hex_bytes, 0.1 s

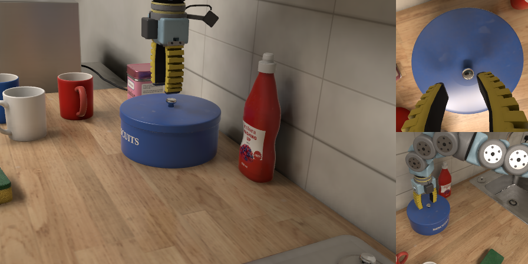R -49 241 860, 0 100 0, 45 0 -89, 47. Camera 370, 2 36 93, 100 -6 0

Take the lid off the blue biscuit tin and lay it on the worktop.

8158028128008008007F3
